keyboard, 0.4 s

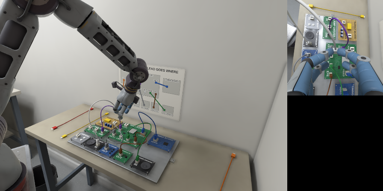R -101 358 711, -33 89 31, 42 -16 89, 6, tips 19 -10 146, 18 12 145, -18 25 146, -18 -24 147. Base. Camera 531, 1 35 94, 100 -3 0

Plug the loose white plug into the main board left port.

> d3 f80 w2 k3 e1 j9 x6
